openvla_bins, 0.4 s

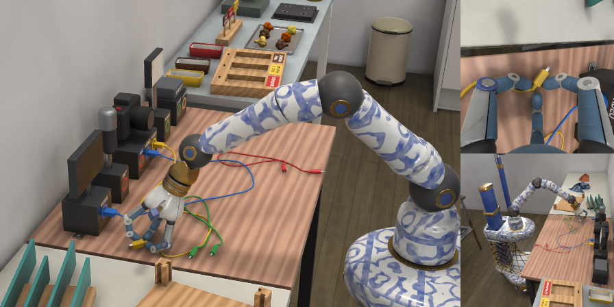R -196 199 1710, -49 81 31, -63 -58 52, 22, tips 0 -19 132, 17 9 132, -16 10 132. Base. Camera 989, 3 -88 -47

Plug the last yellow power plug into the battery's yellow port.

129 129 126 128 109 117 40 128 128 128 128 128 128 128 128 128 128 128 128
